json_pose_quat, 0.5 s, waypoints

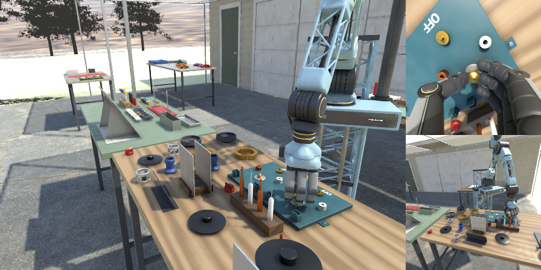R 646 -121 905, 0 0 -100, 99 12 0, 18, tips 0 -21 175, 30 15 176, 0 21 178, -30 15 176. Base. Camera 1430 -121 1362, -88 -34 -33, -36 93 -3
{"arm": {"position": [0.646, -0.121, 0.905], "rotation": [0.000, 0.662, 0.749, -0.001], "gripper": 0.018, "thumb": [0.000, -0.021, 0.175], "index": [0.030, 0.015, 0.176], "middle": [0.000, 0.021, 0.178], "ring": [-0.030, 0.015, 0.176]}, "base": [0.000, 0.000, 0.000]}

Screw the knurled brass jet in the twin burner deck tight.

{"arm": {"position": [0.647, -0.120, 0.904], "rotation": [0.002, 0.951, 0.309, -0.001], "gripper": 0.004, "thumb": [0.000, -0.012, 0.172], "index": [0.030, 0.016, 0.176], "middle": [0.000, 0.014, 0.176], "ring": [-0.030, 0.016, 0.176]}}
